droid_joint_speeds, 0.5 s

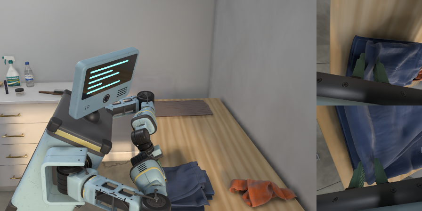R joints 116 39 -93 139 58 -85 10, 413 -103 892, 43 13 -89, 90 -1 43, 21. L joints 125 28 -101 132 -116 87 17, 419 81 890, 42 0 -91, 91 0 42, 18. Torso joints 377. Base. Camera 264 -1208 1772, 11 92 -38, 99 -11 1

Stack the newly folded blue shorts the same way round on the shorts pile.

[0.01, 0.01, 0.08, -0.09, 0.34, 0.03, -0.10, 0.53, -0.01, 0.02, 0.09, -0.09, 0.31, -0.04, -0.15, 0.52, 0.000, 0.000, 0.000, 0.000]
